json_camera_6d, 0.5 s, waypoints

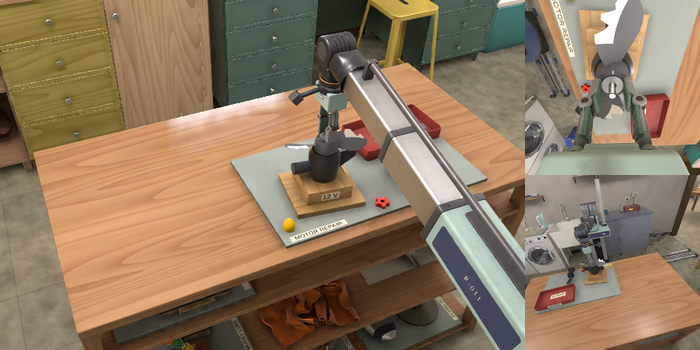R 160 -107 1405, -2 76 65, -37 -61 70, 30. Base. Camera 1044, 1 -76 -65
{"arm": {"position": [0.160, -0.107, 1.405], "rotation": [-0.928, 0.232, -0.292, -0.373, -0.611, 0.698], "gripper": 0.030}, "base": [0.000, 0.000, 0.000]}

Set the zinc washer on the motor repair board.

{"arm": {"position": [0.160, -0.134, 1.366], "rotation": [-0.928, 0.232, -0.292, -0.373, -0.611, 0.698], "gripper": 0.000}, "base": [0.000, 0.000, 0.000]}
